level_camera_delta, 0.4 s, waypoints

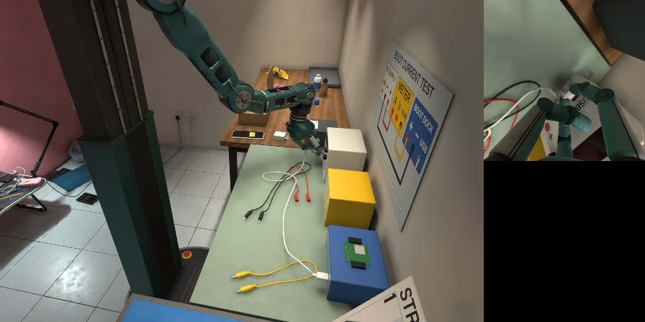R 273 585 973, 54 84 -5, 83 -55 -9, 25, tips 0 29 107, 16 9 152, -12 7 150. Base. Camera 629, -1 54 84, 100 2 0

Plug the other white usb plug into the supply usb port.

R506501498500500500485t500500500i486492492m513493492 B500500500
